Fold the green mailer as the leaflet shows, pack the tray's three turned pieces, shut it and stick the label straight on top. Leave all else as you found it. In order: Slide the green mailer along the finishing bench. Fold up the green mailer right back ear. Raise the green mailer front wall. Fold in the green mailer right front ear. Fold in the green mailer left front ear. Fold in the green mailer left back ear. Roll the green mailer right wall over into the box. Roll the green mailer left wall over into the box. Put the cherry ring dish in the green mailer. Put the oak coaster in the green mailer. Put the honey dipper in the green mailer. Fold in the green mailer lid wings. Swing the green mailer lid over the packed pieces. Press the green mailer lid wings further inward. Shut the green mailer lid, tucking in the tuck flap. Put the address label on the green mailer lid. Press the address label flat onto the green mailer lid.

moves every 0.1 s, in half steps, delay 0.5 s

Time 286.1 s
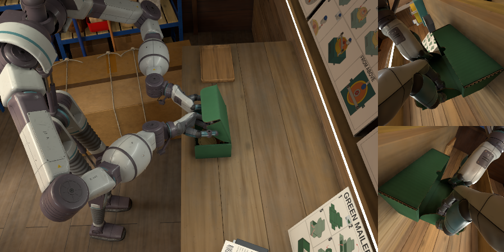C546 R509788511597516480520500598000t522543652i534561654m509560653e397739403 L507790554594517529470500596000t523455652i534436654m509438653e432753673

R490528497 L488526501502500498500
R492522497500500500500i497489495m500499500 L492522501
R496520498 L494518500
R498514500 L496512498
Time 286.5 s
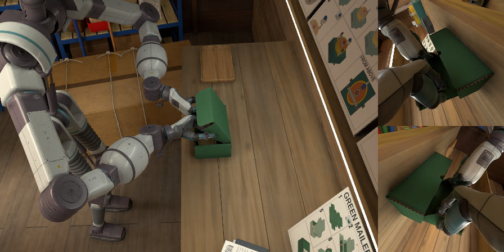C546 R506792511597514480521499598000t521542652i533562654m509560653e395741404 L504794554594515529470501595000t522456652i534436654m509438653e430756673

Le506496500
L500504498
R502504500 Li496513494m500500499
hold
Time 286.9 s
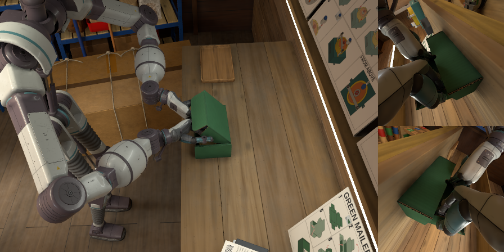C546 R504796511597513480520500598000t521542653i534561654m509560653e394743404 L502798554595513530470501595000t522456652i534436654m509438654e428758672

Rt504520493i496487494m500497499 Lt501487496i498510496
Rt505525491i495485493m499495498 L502500498t501496499i500503499m500501500
R502504500t505526491 L502498500t501500500i501500500m500500501
R502504498t505527490i497483492m499494497 Lt500501500i500499500
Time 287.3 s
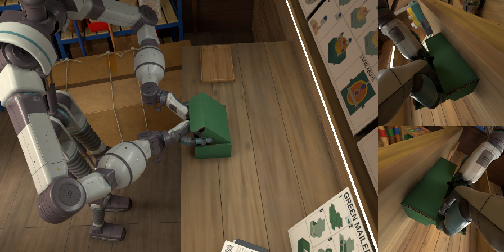C546 R504797510597513480520500598000t520542653i534561654m509560653e393744404 L502798554595513529470501595000t521456652i533436654m509438654e428758672

R502502496 Lm500499500
R502502494 Lt500500499i500499500m500498500
R501504492 L500500500t500502500i500497500m500496500
R501506492 L496500502t500506500i500491500m500491500
R501506492 L488498505t499511500i500486501m500486500
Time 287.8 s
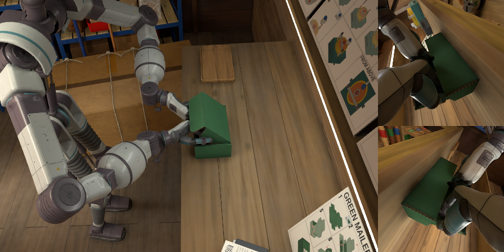C546 R504797510597513480520500598000t520543652i529561654m508560653e393744404 L502798554595513529470500595002t522458653i533435655m509437655e428758672

R501504492 L466496504t499511500i500488500m500487500
L446492504t500509500
R502504494 L432492505t500501500e479508514
L433490511i500497500m500497500e479504518
